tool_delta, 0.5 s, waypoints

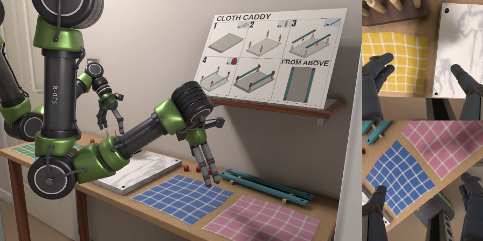R 61 329 807, 24 94 24, 27 17 -95, 126, tips 0 -75 146, 12 74 147, -12 74 147. L -287 350 1259, 7 99 11, 77 1 -63, 101, tips 0 60 146, 12 -58 147, -12 -58 147. Base. Camera 501, 0 24 97, 100 -1 0

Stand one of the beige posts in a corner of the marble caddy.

R500500500 L564491512500489485460t500478500i500522500m500522500 B500500500
